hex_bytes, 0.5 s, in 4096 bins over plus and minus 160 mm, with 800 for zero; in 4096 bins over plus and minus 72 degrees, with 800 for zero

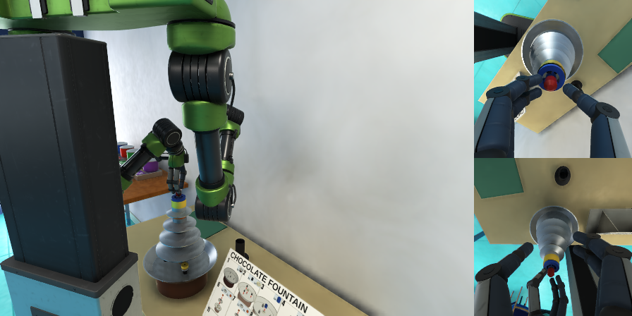R -94 340 1010, -11 99 -4, 71 5 -70, 60, tips 0 -39 145, 12 38 147, -12 38 147. L -213 387 926, 0 100 0, 19 0 98, 31, tips 0 24 145, 12 -24 147, -12 -24 147. Base. Camera 810, 1 28 96, 100 -2 0

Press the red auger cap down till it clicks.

80080080080080080085D8008008008008008008008008007F87F75BA80080080085480081B80580080880A800803809800800800
